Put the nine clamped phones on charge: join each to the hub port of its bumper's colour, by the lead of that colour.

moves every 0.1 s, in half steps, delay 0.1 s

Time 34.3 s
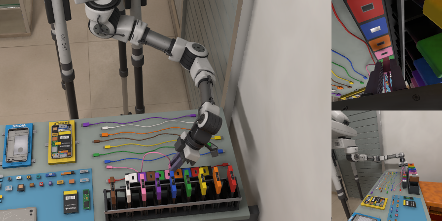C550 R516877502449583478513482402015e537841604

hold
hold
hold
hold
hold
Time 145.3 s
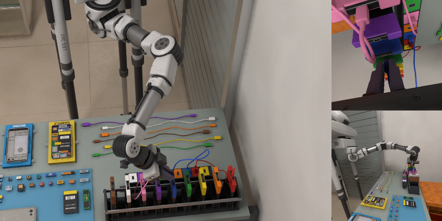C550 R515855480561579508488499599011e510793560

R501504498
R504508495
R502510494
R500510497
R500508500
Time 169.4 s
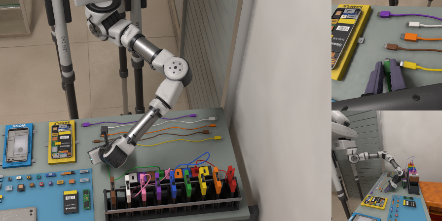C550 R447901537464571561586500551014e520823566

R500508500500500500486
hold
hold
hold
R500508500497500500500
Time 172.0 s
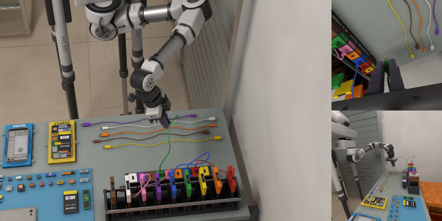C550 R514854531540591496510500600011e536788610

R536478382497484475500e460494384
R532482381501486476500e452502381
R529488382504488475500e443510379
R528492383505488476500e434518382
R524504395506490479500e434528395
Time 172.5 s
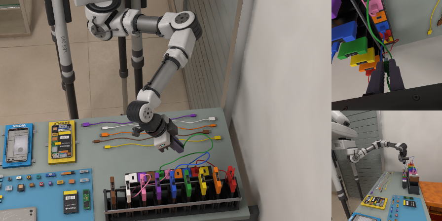C550 R524848500560580502494503600011e524787581

R520516414506492482500e439532411
R511532448e459524444
R501542478e482518474
R498532496501502498500
hold
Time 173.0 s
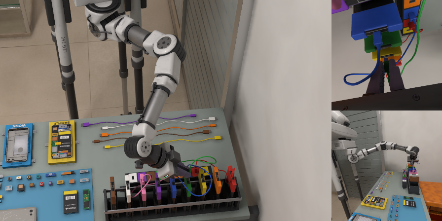C550 R529853481569571509487500599011e512794562

hold
hold
hold
hold
hold
R498506499
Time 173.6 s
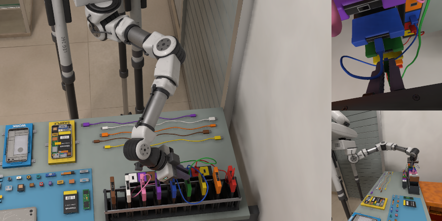C550 R528854481570571509488500599011e512795562

R500512497
R501512498
R500510500
R500508500
R500508500
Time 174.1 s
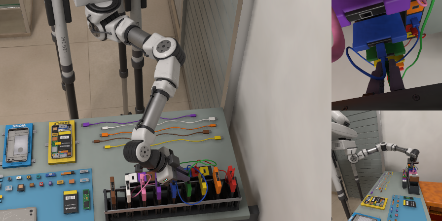C550 R528857481570571509488500599011e511796561

R500510500
R500514500
R500520500502500501500
R500526500
R500532500
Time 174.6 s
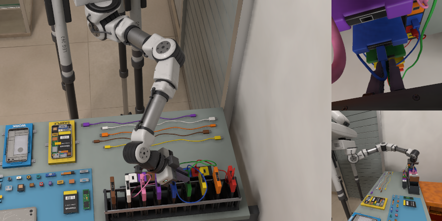C550 R528858481570571509487500599011e511797561

R500532500
R500530500
R500528500
R500518500
R501508498
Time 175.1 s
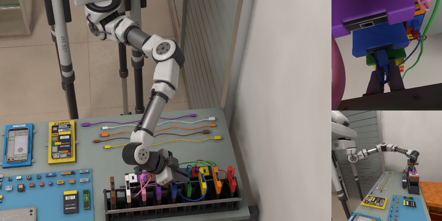C550 R528859481571570509487501599011e511798560

R501502498e501490506
R501500498e499488504
R500498500e500496500
hold
hold
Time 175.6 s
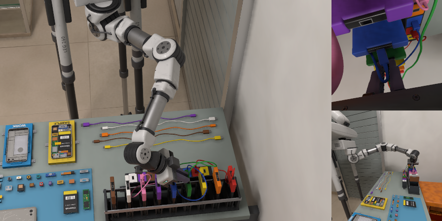C550 R528859481569571509487499599011e511797561

hold
R500498500498500499510
R500498500498500499508
hold
hold
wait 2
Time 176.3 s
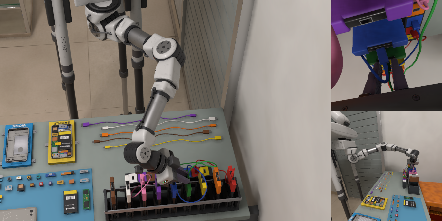C550 R528858481569571509487500599019e512797561

R498496499
R487474498
R476450502502502501500
R468440526505510504500
R465448556507520508504e529442557
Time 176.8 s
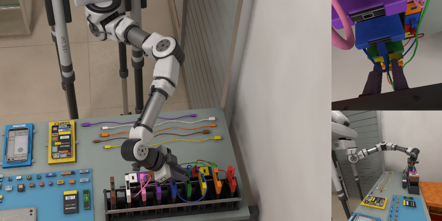C550 R526853481569571509488500599019e511794561

R472476589512532511500e549444587
R481508611518542513500e569476607
R488528619520548513500e574502614
R491534618524550511500e566510612
R494540614531556509500e558526606
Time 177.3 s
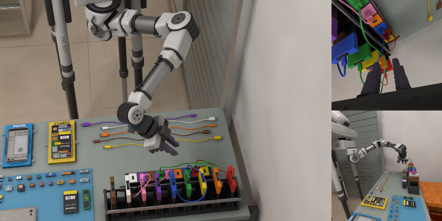C550 R519849505564577496521487597023e525785584

R498544606536562505500e544524598
R504550598543566500500
R512548587550570497500e525522577
R521546571555570494500e518522559
R531546561557570491500e509508547
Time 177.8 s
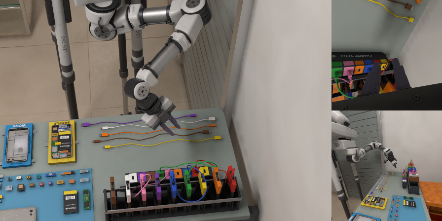C550 R520861533558581490569457558023e537790610

R540542550560572487500e506512535
R547540541561570486500
R554538531564568485500e502502511
R558536526566566482500e501504498
R559536522570564480500e499498484
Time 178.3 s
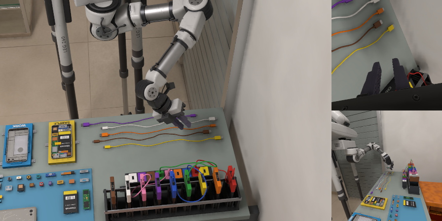C550 R532873545563577497574438476023e538792618

R560534520573562480500e500508477
R561534516574558481500e501510473
R559534515574554481500e501518468
R553536513570546483500e499516462
R546538509561536486500e501524463
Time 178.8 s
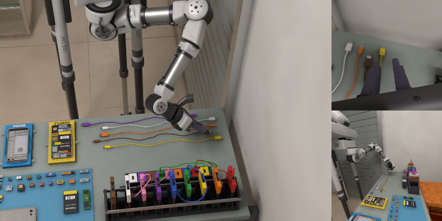C550 R549882550578562506531470410023e538794612

R529542505540522490500e507542478
R513544502518510496500e509544492
R503528502506504499500
hold
R498500499500500500500
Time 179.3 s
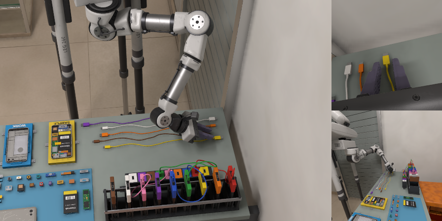C550 R556892552584553510512500401023e539803607

hold
R503502500
R516506505
R531514509
R537522511
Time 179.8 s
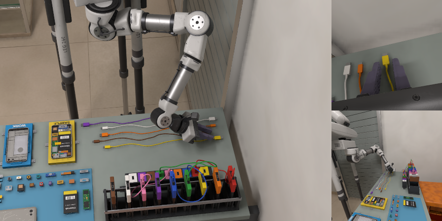C550 R557893552584553510512500401023e539803607

R531528509
R519526504
R506522502
R501512498
R500506500
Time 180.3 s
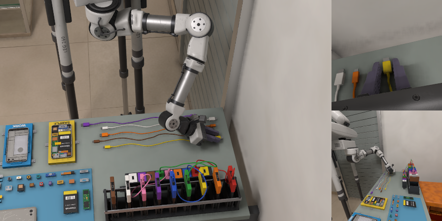C550 R564899554584553510512500401023e540807609

R500506500500500500477
hold
hold
hold
hold
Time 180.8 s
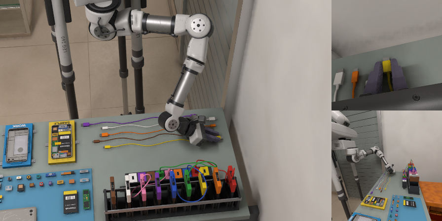C550 R564899554585552510512500401015e540807608

hold
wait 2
R498480499493496502500
R495456496482490504500
R488446493460478503500
R480456490438464503500e505502546
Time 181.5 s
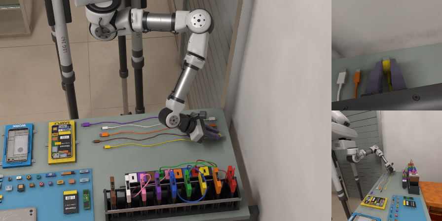C550 R563893553583555509518490402015e540805611

R478466486426454504500e507520548
R476470485422450506500
R475472483424446508500
R475472483426444509500
R476474482426442509500
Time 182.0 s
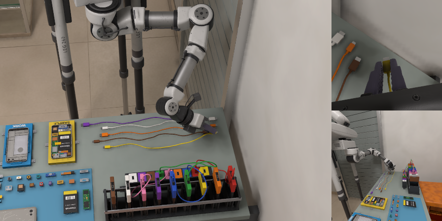C550 R556884549576565503557437447015e542811625

R477476480427440510500e498562519
R477476478430438510500e499560512
R477476475433438509500e498536493
R479476469434436511500e502500484
R481476463435434513500e501478468
